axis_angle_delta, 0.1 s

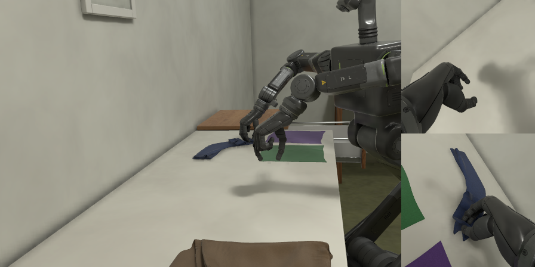R 357 -386 796, 0 0 -100, 100 6 0, 8, tips 15 34 124, 23 57 125, 6 58 125, -10 40 66, -21 39 59. L 533 266 903, 0 1 -100, -93 38 0, 22, tips 16 -21 124, 15 -73 125, 6 -43 74, -10 -40 66, -21 -39 59. Base. Camera 962 1309 1227, -21 -95 -21, -97 23 -7

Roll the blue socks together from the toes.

right position: 0.2 -0.1 -0.3; rotation: -0.13 0.99 -0.06 0.4; gripper: 0.0; thumb: 0.0 0.5 0.0; index: 0.0 -0.5 0.0; middle: 0.0 -0.4 0.0; ring: 0.0 0.0 0.0; little: 0.0 0.0 0.0
left position: 0.0 0.0 0.0; rotation: -0.79 0.61 0.03 0.1; thumb: 0.0 0.0 0.0; index: 0.0 0.0 0.0; middle: 0.0 0.0 0.0; ring: 0.0 -0.1 0.0; little: 0.1 0.0 0.0
base: 0.0 0.0 0.0
